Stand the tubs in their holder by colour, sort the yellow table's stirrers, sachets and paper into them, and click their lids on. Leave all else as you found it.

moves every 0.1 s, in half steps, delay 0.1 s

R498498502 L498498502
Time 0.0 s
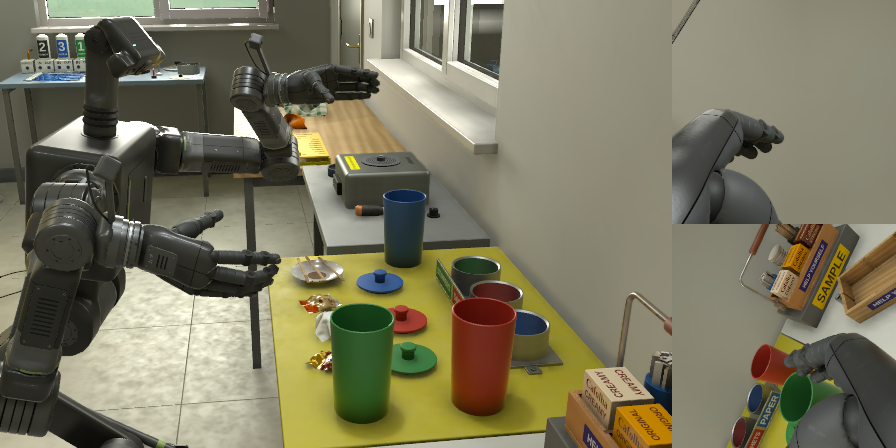C520 R470587485565508575569534436096t515488623i521606624m504606625r487607622l472604602e389645480 L509557610569513428428524435096t515512623i521394624m504394625r487393622l472396602e467611685

R498496502 L498500502
R498490502
R497484503e496486499 L500500502e493498505
R497478503e491480502 Le486494507
R495474503e491474502 L497498503e482492508
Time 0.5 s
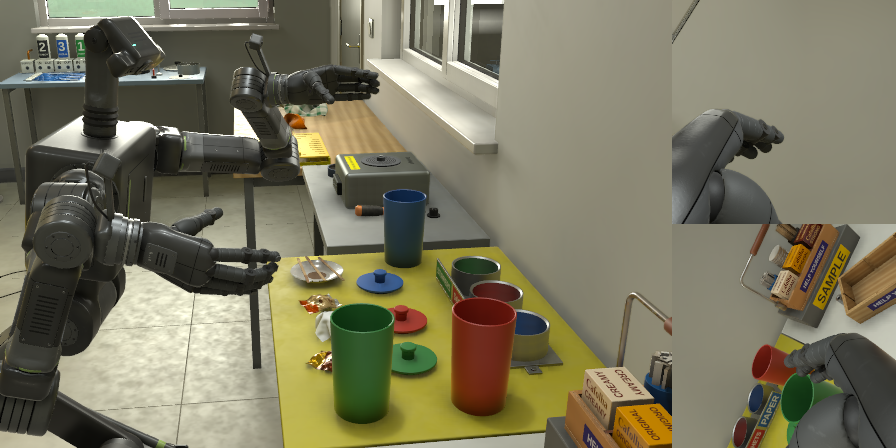C520 R470585485565508575569534437096t515488623i521606624m504606625r487607622l472604602e389644479 L509557609568513428428524435096t515512623i521394624m504394625r487393622l472396602e466611685

R496472501e491474502 Le481494510
R498468502e492468500 L499502504e479492512
R500462502e490462500 Le477488512
R500460502e489460502 Le475488511
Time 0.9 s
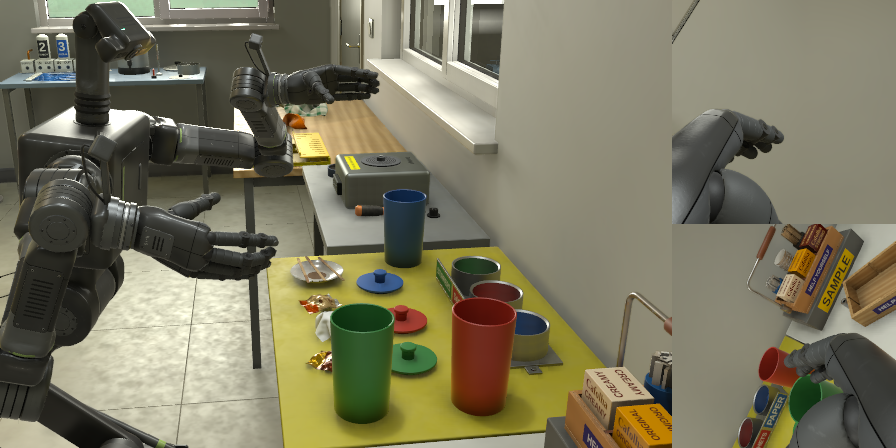C520 R470579485565508575569534437096t515488623i521606624m504606625r487607622l472604602e387637480 L509557609568513428428524435096t515512623i521394624m504394625r487393622l472396602e462609687

R500456502e489456502 Le473484513
R499456504e489454502 Le471484512
R499454504e490452500 Le471482512
R500454502e490452500 Le473482511
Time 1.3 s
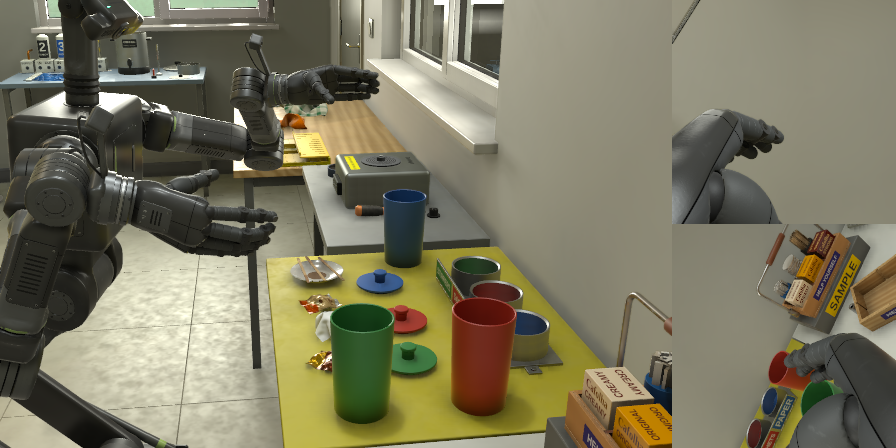C520 R470571485565508576570534437096t515488623i521606624m504606625r487607622l472604602e385628479 L509557610569512428428524435096t515512623i521394624m504394625r487393622l472396602e456606690

R500452502e490452498 L500500502e473482511
R500454502e492452498 Le474482509
R502454502e492454500 Le476480509
R502456502e492454500 L500498502e476478509
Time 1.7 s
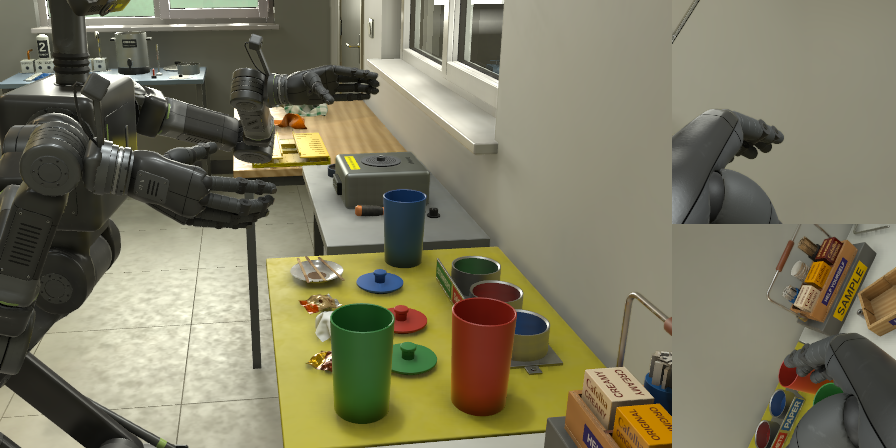C520 R470561485565508575569534437096t515488623i521606624m504606625r487607622l472604602e384618479 L509557609569513428428524435096t515512623i521394624m504394625r487393622l472396602e451602692

R502460502e491458502 Le476480507
R500464502e492462500 Le480482506
R500468502e494468501 Le482484506
R500470502e494470499 L500498502e487486505
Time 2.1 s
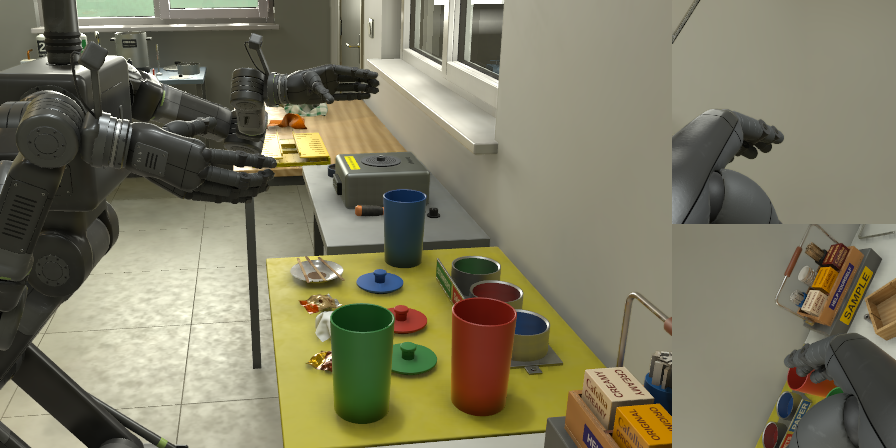C520 R470553485565508575569534437096t515488623i521606624m504606625r487607622l472604602e382609479 L509557609569513428428524435096t515512623i521394624m504394625r487393622l472396602e446598694

R502476502e496476499 Le489488502
R502480502e496480499 Le491490502
R500486502e496486499
R500490502
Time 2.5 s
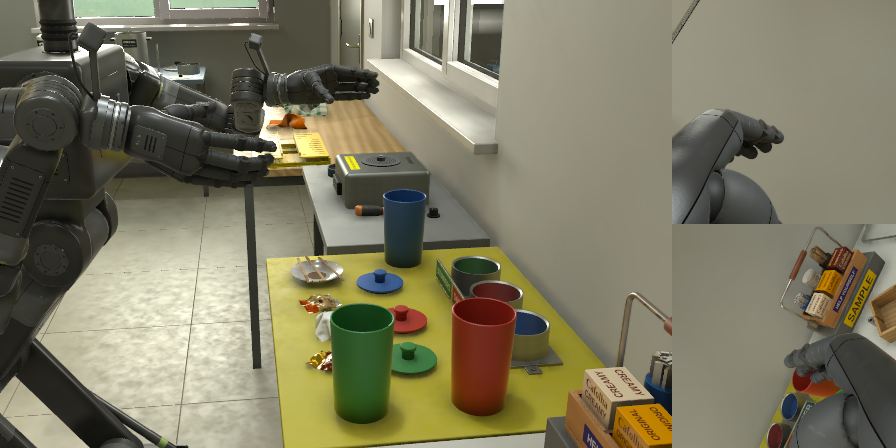C520 R470549485565508575569534437096t515488623i521606624m504606625r487607622l472604602e381603479 L509557609568513428428524435096t515512623i521394624m504394625r487393622l472396602e443595695

hold
hold
hold
hold
B501496500
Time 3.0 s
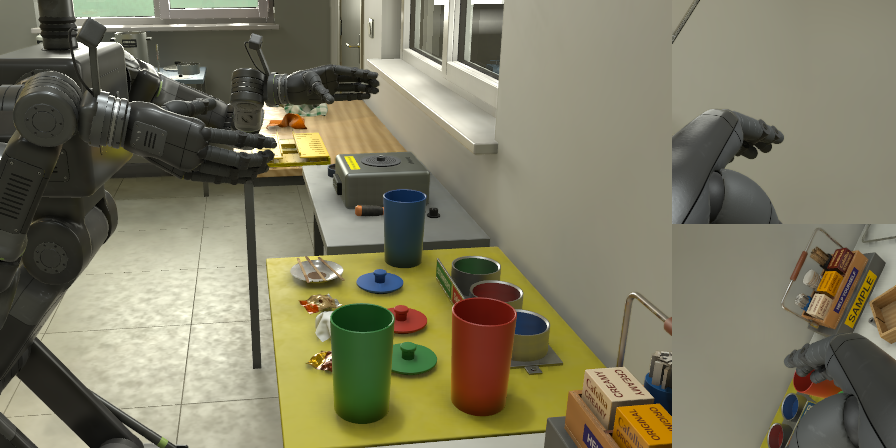C520 R470548485565508575569534436096t515488623i521606624m504606625r487607622l472604602e381602479 L509557609569513428428524435096t515512623i521394624m504394625r487393622l472396602e443595695

B502489500
B504481500
R501502494 L501498494 B506474500
B508467500
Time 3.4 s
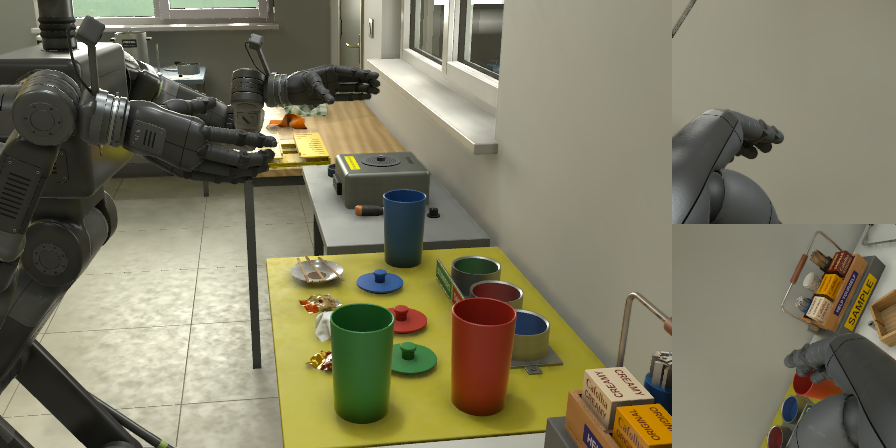C520 R471547482565508575569534436096t515488623i521606624m504606625r487607622l472604602e382602475 L509557606569512428428524435096t515512623i521394624m504394625r487393622l472396602e444595691

B509460500
B510455500
B511450500
B512445500
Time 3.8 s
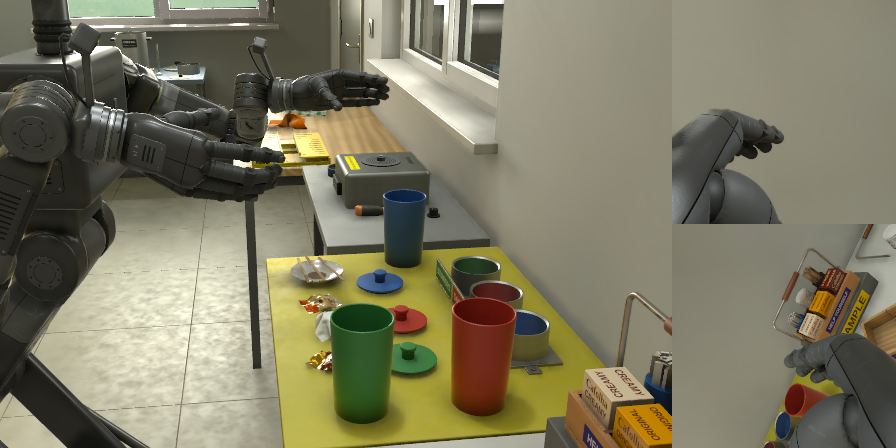C520 R475548465565508575569534436096t515488623i521606624m504606625r487607622l472604602e385602458 L513557589568513428428524435096t515512623i521394624m504394625r487393622l472396602e447595674

B512442500
B513440500
B513439500
B513439500
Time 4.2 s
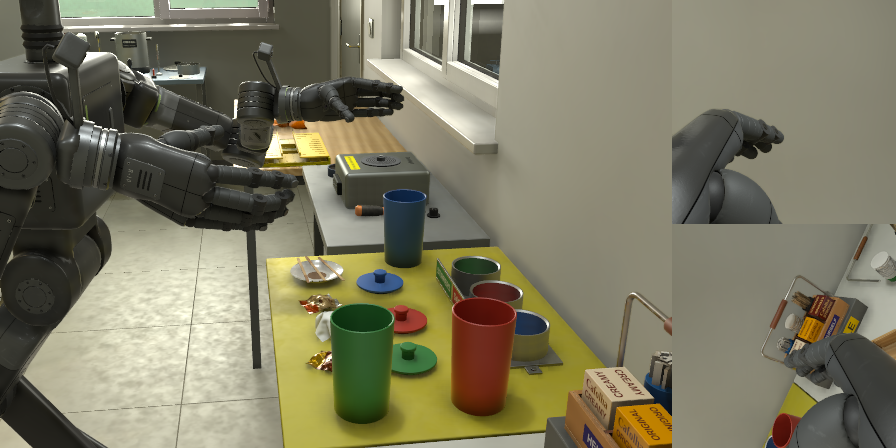C520 R480548440565508575569534436096t515488623i521606624m504606625r487607622l472604602e390602434 L518557564569513428428524435096t515512623i521394624m504394625r487393622l472396602e452595650

B513440500
B513440500
B513444500
B512447500
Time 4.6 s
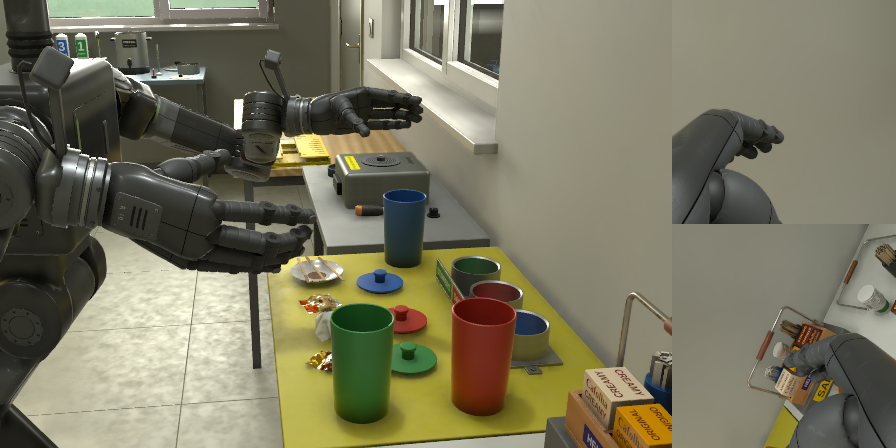C520 R485548413565508575569534436096t515488623i521606624m504606625r487607622l472604602e396602408 L523557538569513428428524435096t515512623i521394624m504394625r487393622l472396602e458595624

B510453500
B509458500
B508464500
B507470500
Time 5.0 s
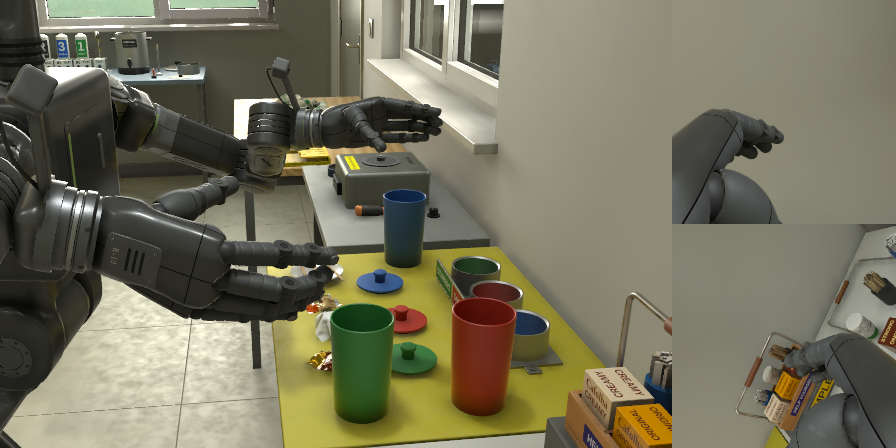C520 R490548392565508576569534437096t515488623i521606624m504606625r487607622l472604602e400602386 L528557517569513428428524435096t515512623i521394624m504394625r487393622l472396602e462595603

B505478500
B503485500
B502493500
hold
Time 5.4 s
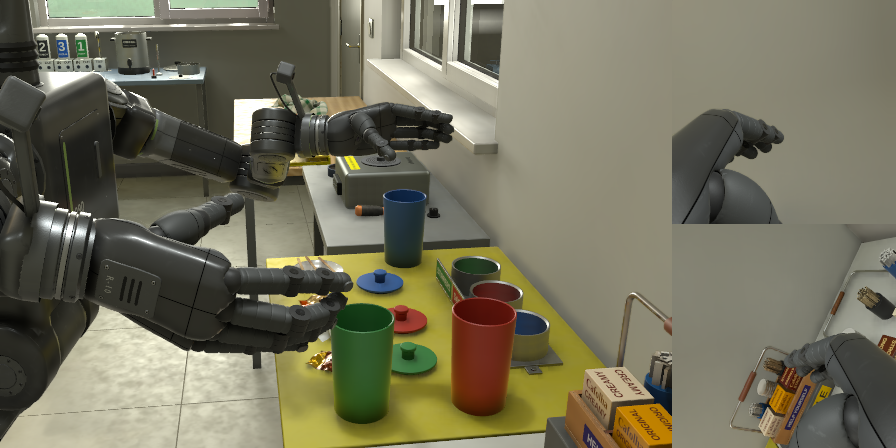C520 R492548382565508575569534437096t515488623i521606624m504606625r487607622l472604602e402602376 L530557506569513428428524435096t515512623i521394624m504394625r487393622l472396602e464595593

hold
hold
hold
hold
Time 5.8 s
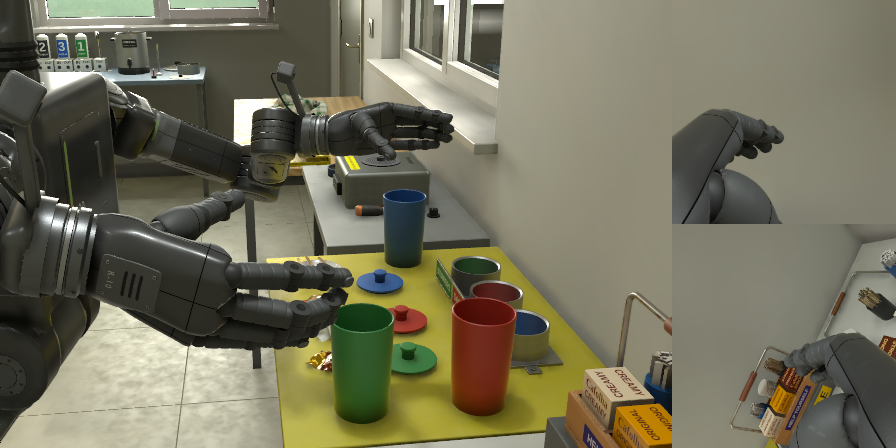C520 R492547383565508575569534436096t515488623i521606624m504606625r487607622l472604602e403602376 L530557507569512428428524435096t515512623i521394624m504394625r487393622l472396602e464595592

hold
hold
hold
Li500499500
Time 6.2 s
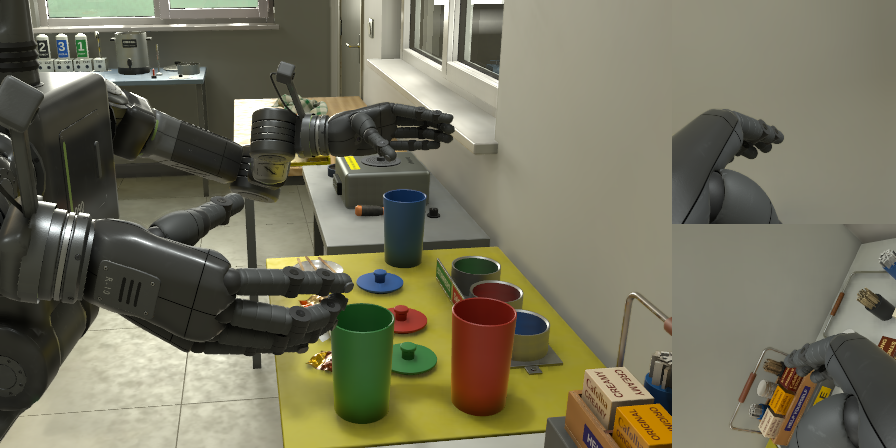C520 R492548382565508575569534437096t515488623i521606624m504606625r487607622l472604602e403602376 L530557506569513428428524435096t515512623i521394624m504394625r487393622l472396602e465595592

R500498502 L500498502t500505498i500494497m500497498r500499500
Lt499512494i500487493m500490494r500494497l500497498
Lt499518489i500481488m500486491r500490494l500493495
Lt501519485i500481486m500480486r500481487l498485488
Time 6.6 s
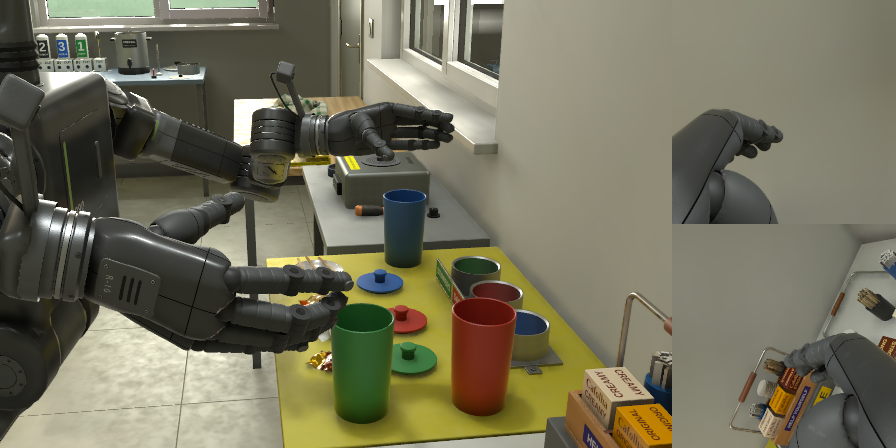C520 R492548382565508575569534436096t515488623i521606624m504606625r487607622l472604602e403602376 L530557506569513428428524435096t515517621i521391623m504390623r487391621l472395602e465595592

Lt499512490i500487488m500486489r500486489l498484486
Lt500506494m500491493
Lm500497497r500494494
Ll499496495
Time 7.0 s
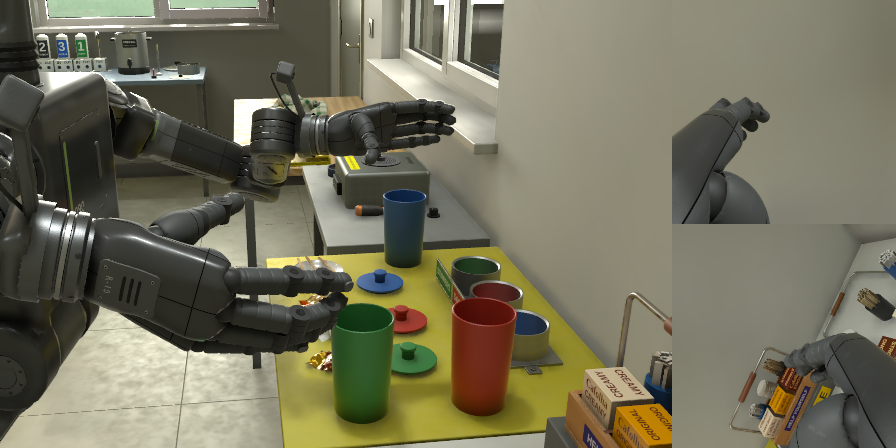C520 R492548382565508575569534436096t515488623i521606624m504606625r487607622l472604602e403602376 L530557506569513428428524435096t514536608i521371608m504371609r487374608l470379588e465595592

L498504502t500497503i500505504m500504504r500504504l502504504
L494516499502500502500t500491508i500511509m500510509r500511509l502510510
L488530498503502505500t500488509i500512510m500512510r500511509l502511510
L483546494510502512500t500489507i500511508m500512508r500508506l500505505
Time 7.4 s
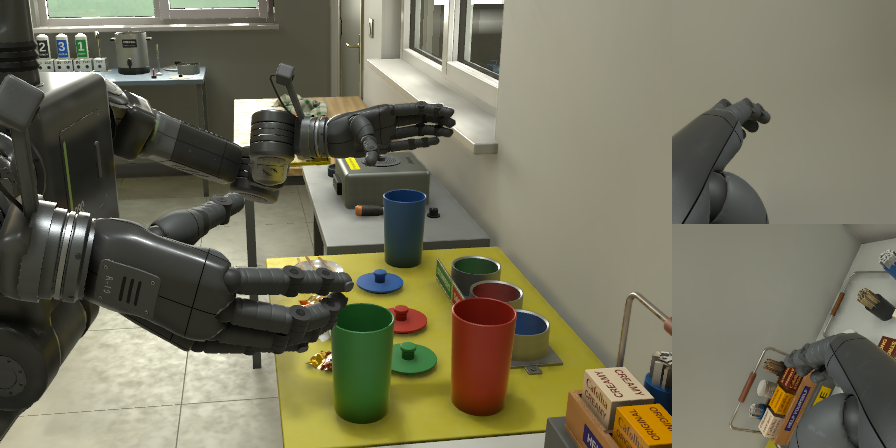C520 R492548382565508575569534436096t515488623i521606624m504606625r487607622l472604602e403602376 L530558506568513428428524435096t515533610i521375612m504374613r487376610l472383592e464595592

L479558493518504520500t500493504m500506504r500505503l500502501e497498505
L477562491521504525500t500495502i500504502m500504502r500504503e503490507
L479562492523506527500t500499501i500502501m500501500
L479562492524506530500t500496501i500508503m500505502
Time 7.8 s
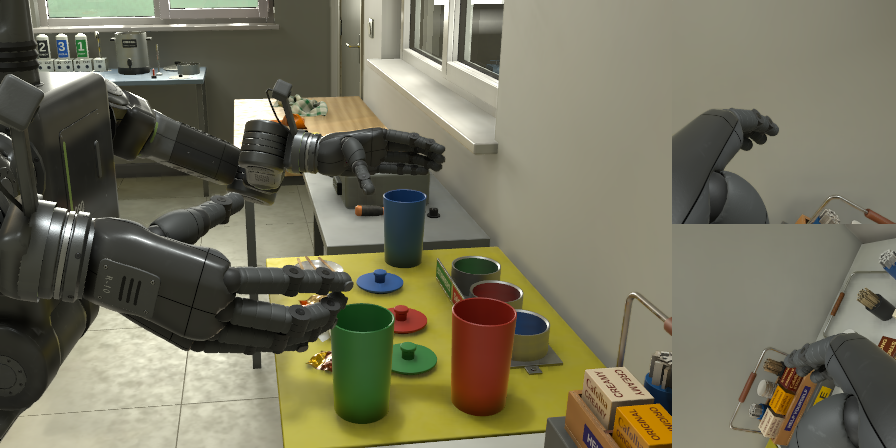C520 R492548382565508575569534436096t515488623i521606624m504606625r487607622l472604602e403602376 L526570504564529429423521439096t515521618i521386620m504385620r487385616l472389597e463596593

L479562492526506530500t500504498i500501500m500501501
L480562490527506528500t500498501m500499500
L480562490525506528500t500488504i500504501m500502500e513492486
L480562490525504528500t500498501i500498500m500499500e515490485
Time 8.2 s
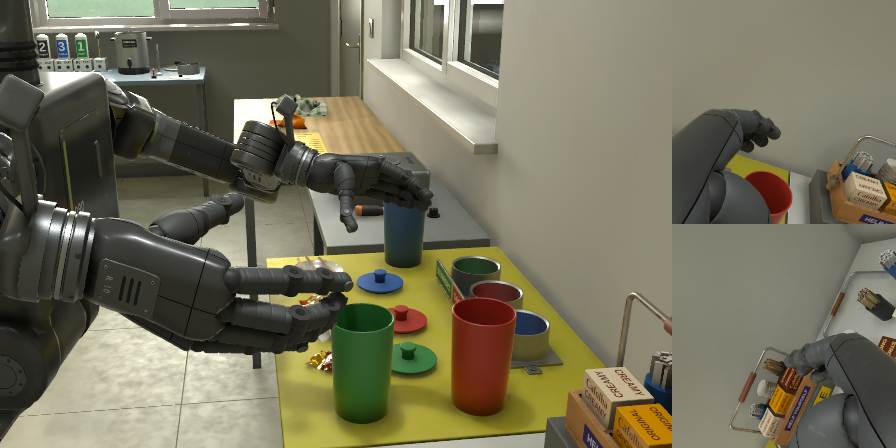C520 R492548382565508575569534436096t515488623i521606624m504606625r487607622l472604602e403602376 L521584502553554434417515446096t515521618i521389620m504387621r487386618l472389597e464595591

L480562490524504530500t500497501i500501501m500502501
L482562490524506530500t500506498i500496499m500498500
L482564490523506527500i500498499
L482560490520504523500
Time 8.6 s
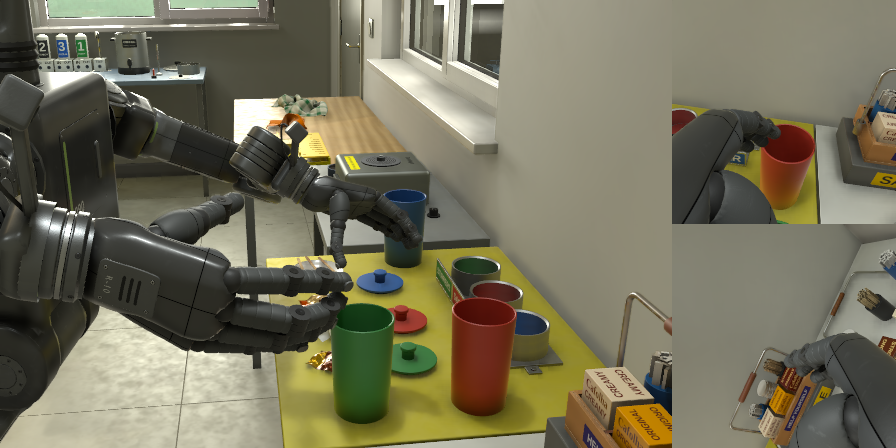C520 R492548382565508575569534436096t515488623i521606624m504606625r487607622l472604602e403602376 L516599500537574444413506451096t515516620i521389621m504388622r487386618l472389597e467594588

L481554492515502517500e506504481
L487542495510502510500
L490528498
L494514499502500502500
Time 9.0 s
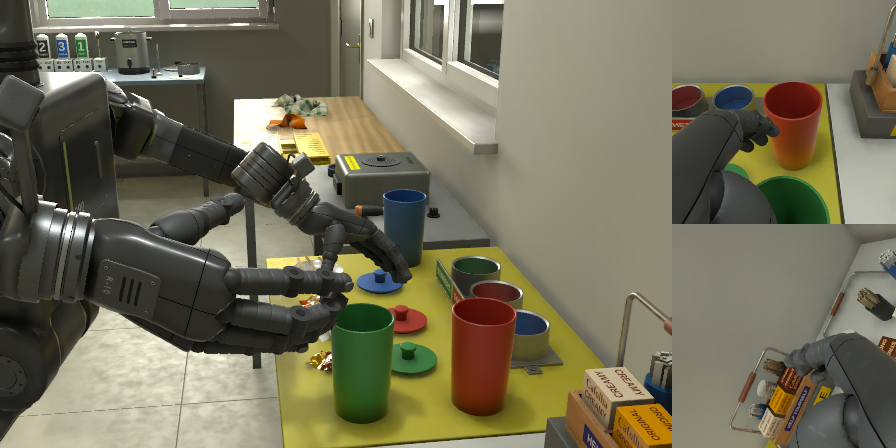C520 R492548382565508575569534436096t515488623i521606624m504606625r487607622l472604602e403602376 L512610498526584452412501453096t515519619i521387620m504386621r487386618l472389597e468595584

hold
hold
hold
hold
hold
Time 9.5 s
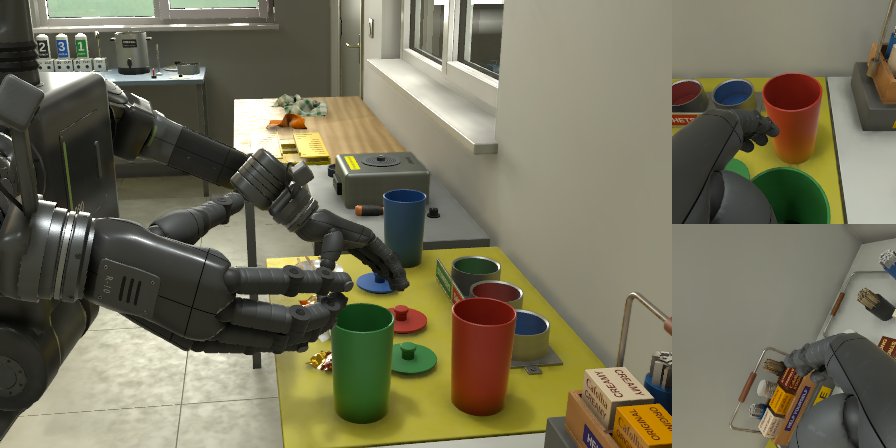C520 R492548382565508575569534436096t515488623i521606624m504606625r487607622l472604602e403602376 L512612498525585453412500453096t515519619i521387620m504386621r487386618l472389597e468596583

L501496504
hold
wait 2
L499514504
L499530504
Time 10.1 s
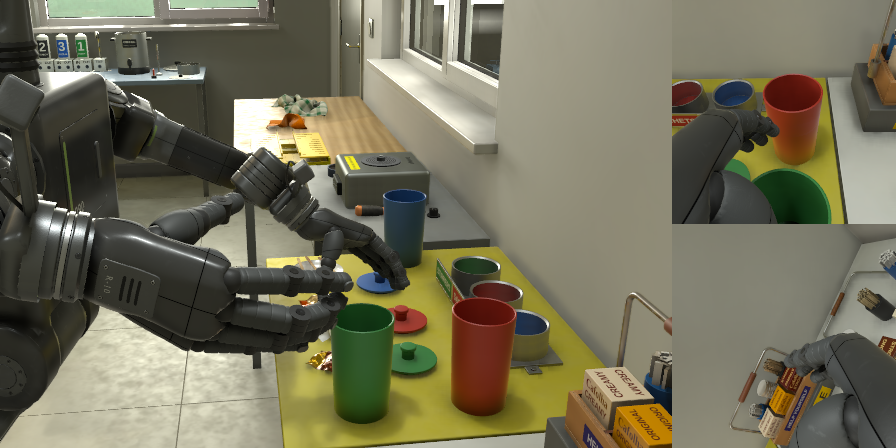C520 R492548382565508575569534436096t515488623i521606624m504606625r487607622l472604602e403602376 L512612498525584453412500453096t515519619i521387620m504386621r487386618l472389597e467597584

L499548504
L499558504498502500500
L499552504
L500536502e491512504
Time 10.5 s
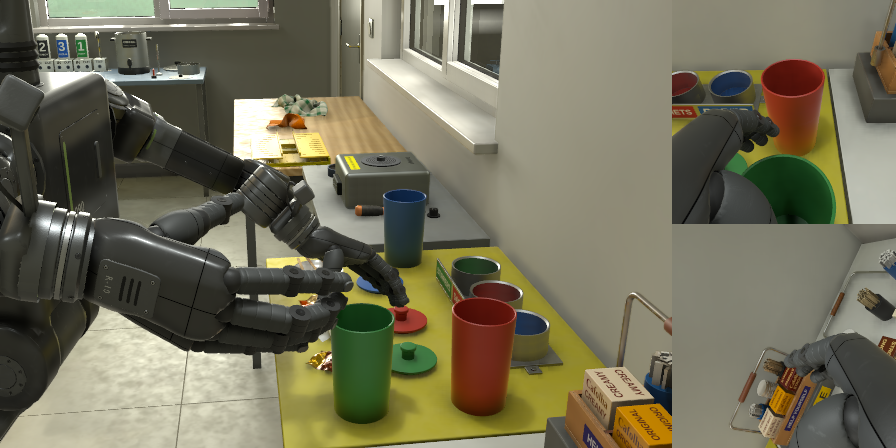C520 R492548382565508575569534436096t515488623i521606624m504606625r487607622l472604602e403602376 L512621498525584452411500454096t515519619i521387620m504386621r487386618l472389597e464600585

L500518502e498502500
hold
L500498502
hold
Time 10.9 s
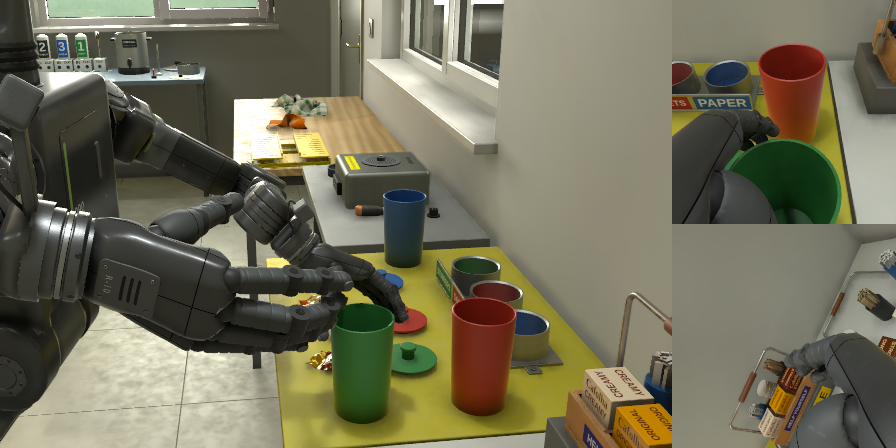C520 R492548382565508575569534436096t515488623i521606624m504606625r487607622l472604602e403602376 L512626498525584452411500454096t515519619i521387620m504386621r487386618l472389597e463602586

hold
Lt500495503i500506503m500506503r500507503l500506505
Lt500490505i500511505m500512504r500512504l500510507
Lt500488504i500511504m500513503r500512503l500510507
Lt500488502i500510502m500511501r500509501l500509505
Lt500502499i500496498r500506500
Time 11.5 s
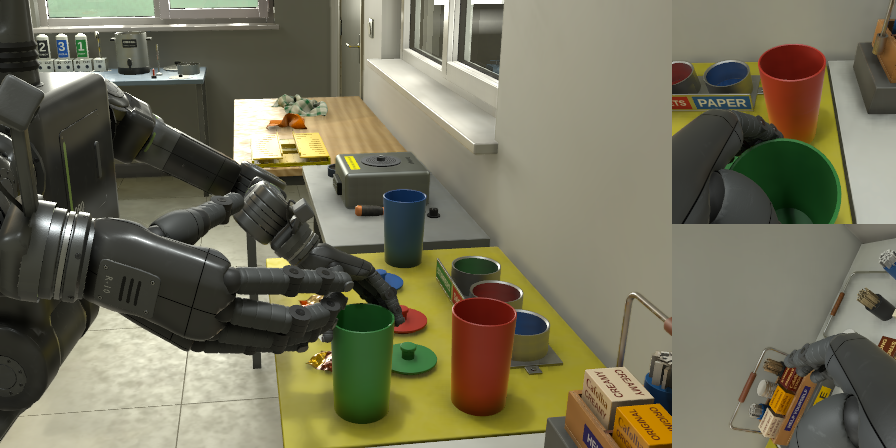C520 R492548382565508575569534436096t515488623i521606624m504606625r487607622l472604602e403602376 L512626498525584452411500454096t515511623i521396624m504397625r487397621l472398603e463602586

Lt500507498i500498500m500501500r500506500l500502501
Lt501500500i500507502m500501500r500505500l500503501
Lt500489502i500514503m500503500r500502500l500501501
Lt500483503i500514502m500505500
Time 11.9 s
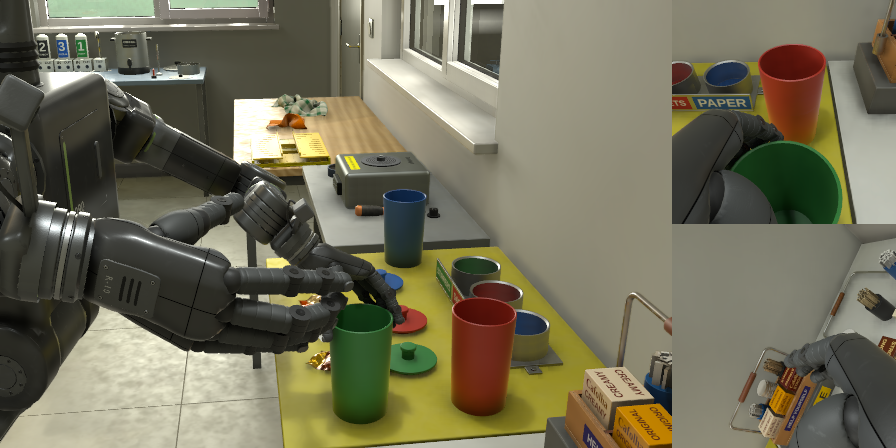C520 R492548382565508575569534436096t515488623i521606624m504606625r487607622l472604602e403602376 L512626498525584452411500454096t515512622i521398625m504401625r488405621l472403606e463602586

Lt500486503r500501500l500501501
L500494502t500481504i499516500m500511500r500507500l501505502
L500482502r500509500l501508503
L500466502i500513501m500509500r500503501
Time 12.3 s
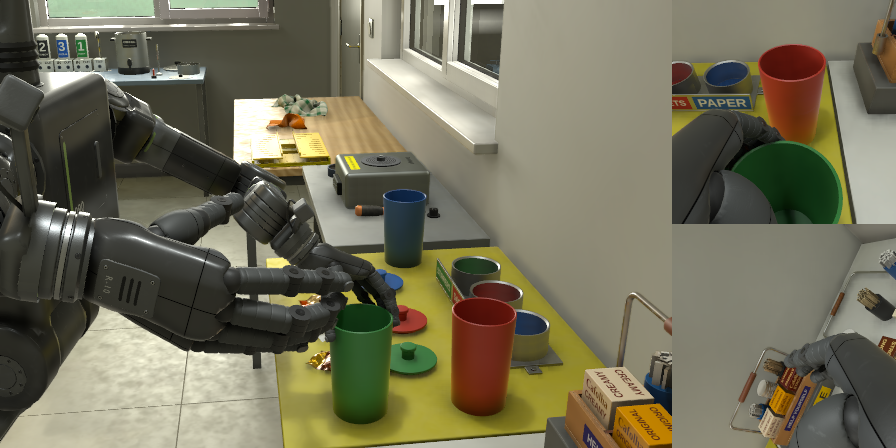C520 R492548382565508575569534436096t515488623i521606624m504606625r487607622l472604602e403602376 L512626498525584452411500454090t515509623i521404625m504403625r487406621l472406607e463602586

L500452502i500511501
L500452502
L500460502r501501500
L500476502
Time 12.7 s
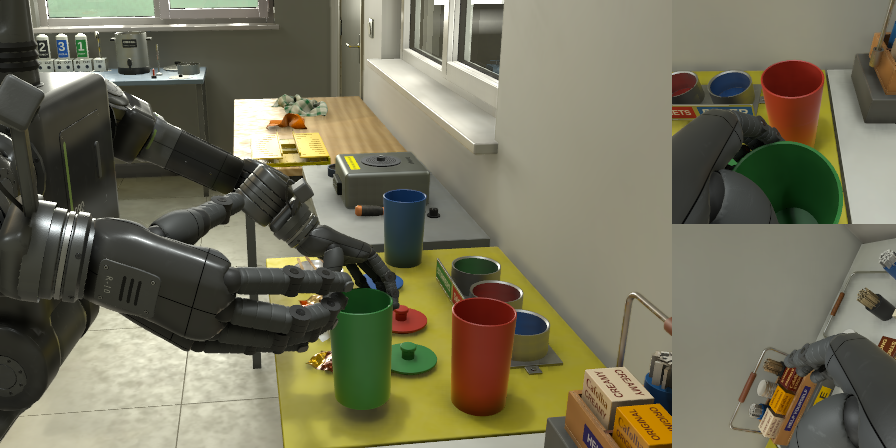C520 R492548382565508575569534436096t515488623i521606624m504606625r487607622l472604602e403602376 L512618498525584452411500454091t515510623i521405625m504404625r487406622l473412610e465599585

hold
L502496502
hold
hold
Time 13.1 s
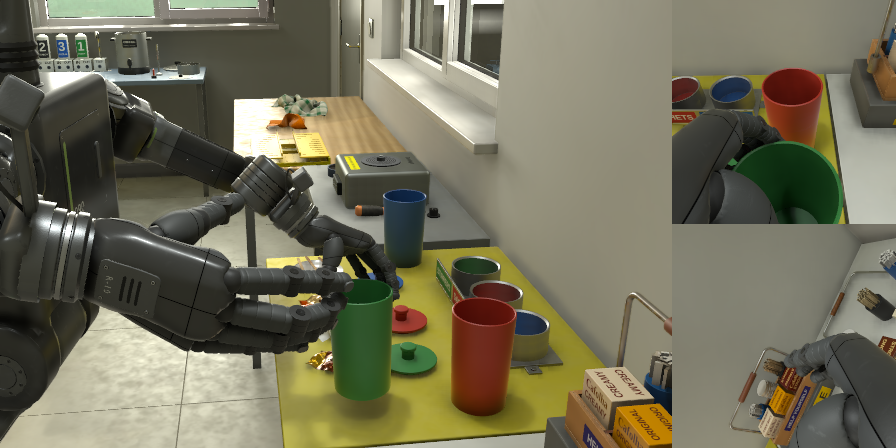C520 R492548382565508575569534436096t515488623i521606624m504606625r487607622l472604602e403602376 L512615498525584452411500454091t515510623i521405625m504404625r488406622l473412610e466598585

L507496514e502490511
L516494530500498500500e497486524
L530490553e489482541
L540486574500496500500e483480554
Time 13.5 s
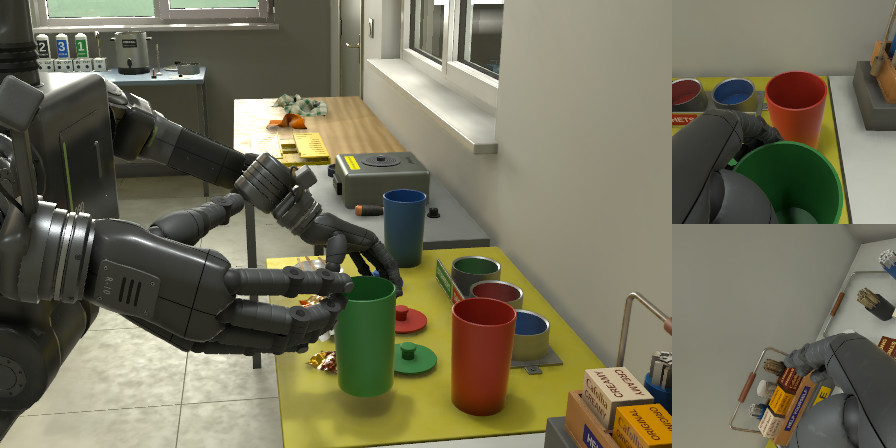C520 R492548382565508575569534436096t515488623i521606624m504606625r487607622l472604602e403602376 L513614501525584452411500454091t515510623i521405625m504404625r488406622l473412610e466597587

L549484588500492500500e479476559
L552482593500490500500e478474555
L553482595502488502500e479472551
L553482595502488502500
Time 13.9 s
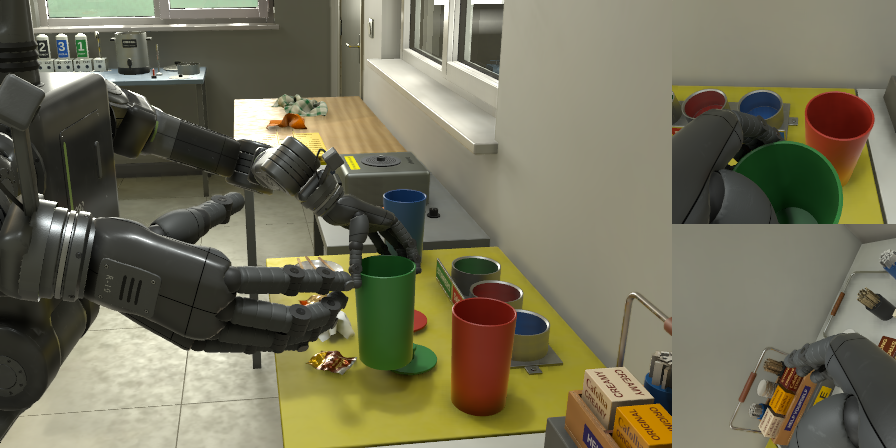C520 R492548382565508575569534436096t515488623i521606624m504606625r487607622l472604602e403602376 L523612517527584453414500449091t515510623i521405625m504404625r488406622l473412610e462592599

L553482595500486500500
L553484595500486500500
L553486597502486500500
L553488595502488500500e484476529
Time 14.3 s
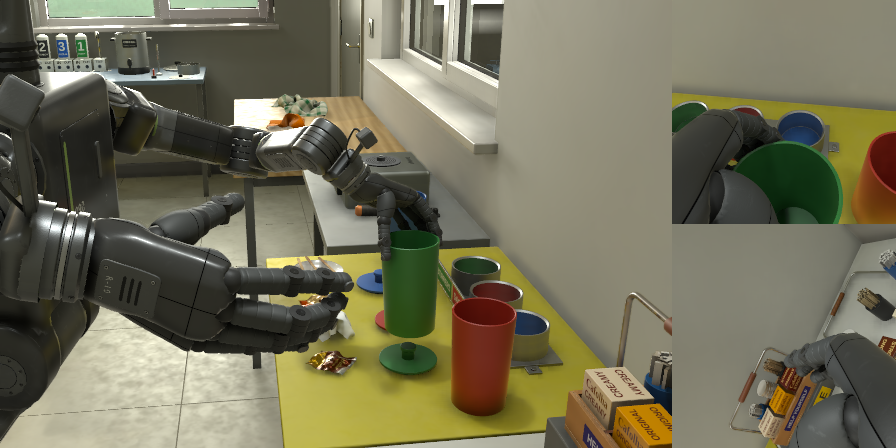C520 R492548382565508575569534436096t515488623i521606624m504606625r487607622l472604602e403602376 L536608539531585457420499441091t515510623i521405625m504404625r488406622l473412610e456587609

L553490595500488500500e486476526
L553490595500488500500e490480520
L553490597500486500500e493484513
L555492597502486500500e498484508
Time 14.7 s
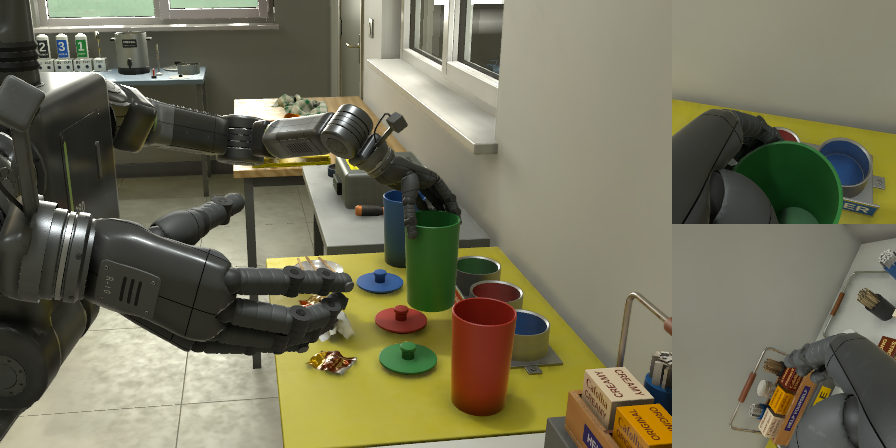C520 R492548382565508575569534436096t515488623i521606624m504606625r487607622l472604602e403602376 L546607556533585460424499435091t515510623i521405625m504404625r488406622l473412610e454583613

L553494595502486500500
L549496588500488500500
L531496556500492500500
L512498523
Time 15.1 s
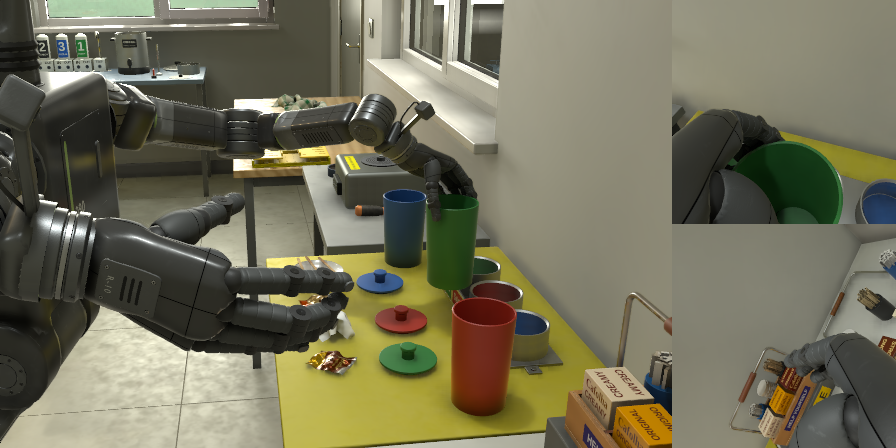C520 R492548382565508575569534436096t515488623i521606624m504606625r487607622l472604602e403602376 L557606576536586463431498428091t515510623i521405625m504404625r488406622l473412610e454580614

Lt500480504i499513501
hold
hold
hold
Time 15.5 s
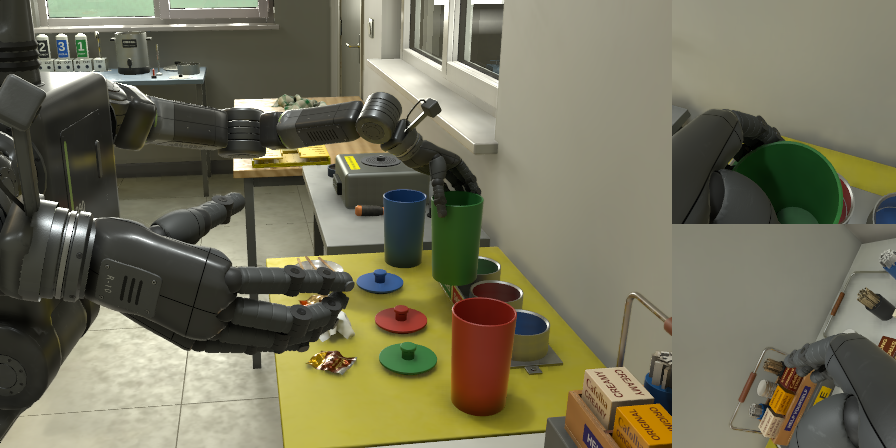C520 R492548382565508575569534436096t515488623i521606624m504606625r487607622l472604602e403602376 L559606579537586464432499427092t515511623i521405625m504404625r488406622l473412610e454580614

hold
L498498500
hold
L498498500
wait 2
L505498513
L515498528
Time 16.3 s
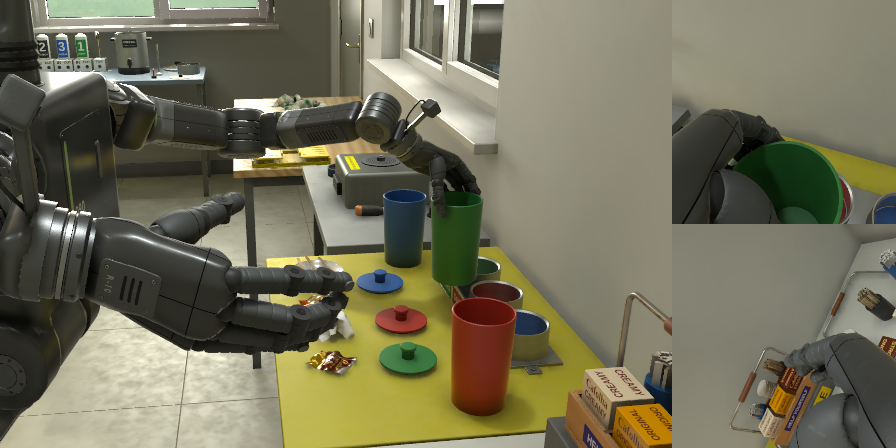C520 R492548382565508575569534436096t515488623i521606624m504606625r487607622l472604602e403602376 L558606579537586464432499427092t515511623i521405625m504404625r488406622l473412610e454580614

L528498551500496500500
L537498567500492502500
L546498581500490502500
L549498588500490500500t500480504m501508500r500501500
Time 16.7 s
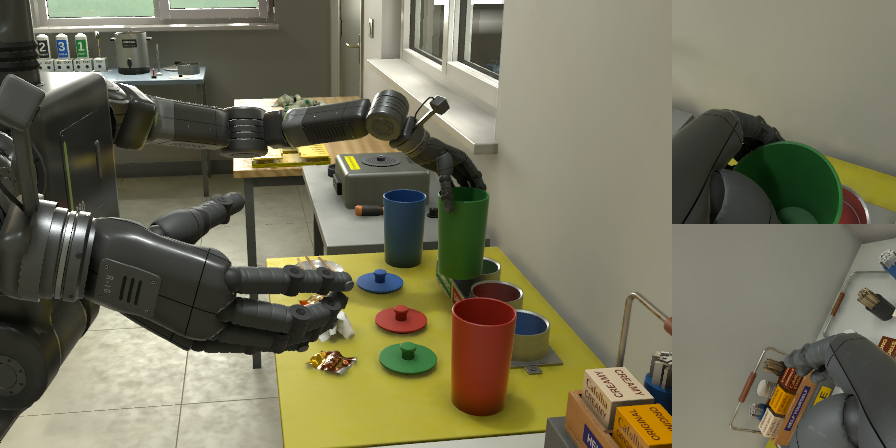C520 R492548382565508575569534436096t515488623i521606624m504606625r487607622l472604602e403602376 L565606590537586465434498425092t515511623i521405625m504404625r488406622l473412610e457579612

L545500579502490500500
L535502567502490500500e525482481
L525512546
L514522530
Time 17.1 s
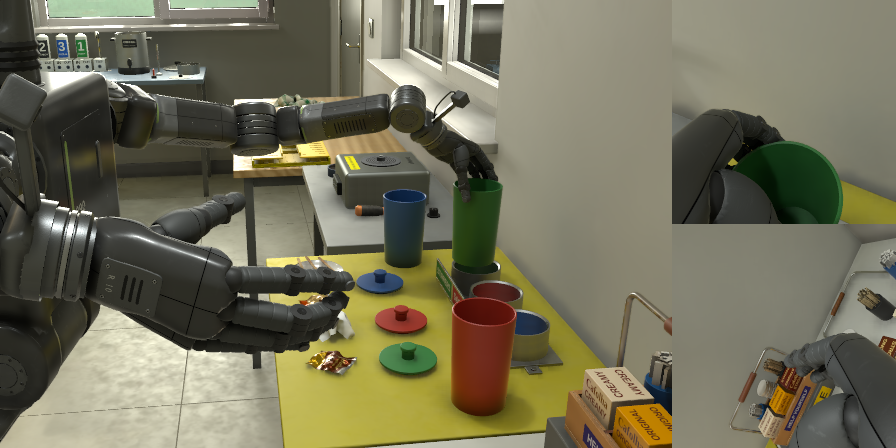C520 R492548382565508575569534436096t515488623i521606624m504606625r487607622l472604602e403602376 L573606604538587468439497421092t515511623i521405625m504404625r487406622l473412610e461576608

L505532513
L501536506
L500542502
L498544500
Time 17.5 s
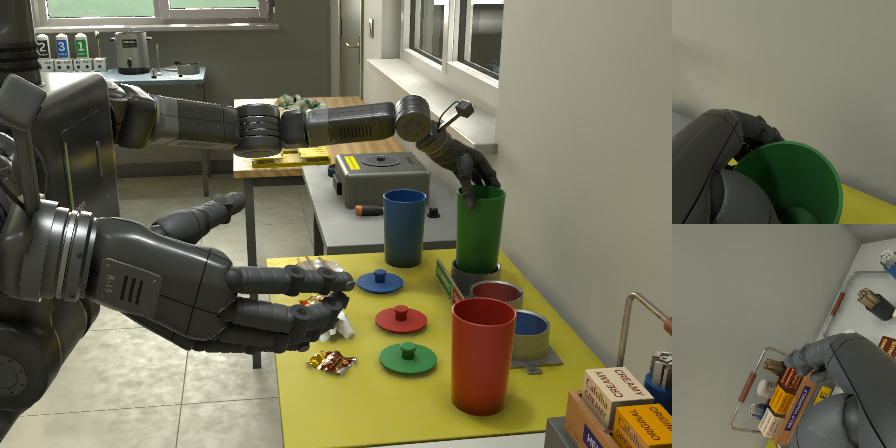C520 R492548382565508575569534436096t515488623i521606624m504606625r487607622l472604602e403602376 L575613608539587468439498421092t515511623i521405625m504404625r487406622l473412610e462578606

L498542500
L498534500
L498526502
L498520502
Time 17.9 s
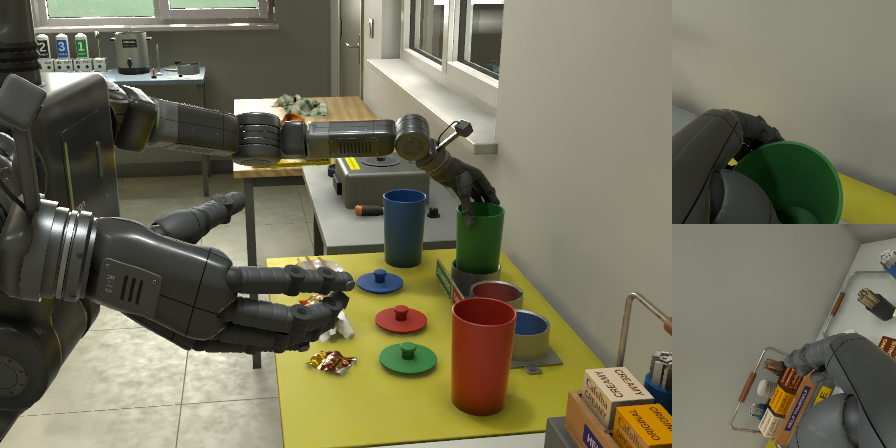C520 R492548382565508575569534436096t515488623i521606624m504606625r487607622l472604602e403602376 L575622608539587468439498421092t515511623i521405625m504404625r487406622l473412610e462581605

hold
hold
hold
Lt500490502i499507500m500504500r500501500
L500496502t499500500i500501500m500501500r500500501
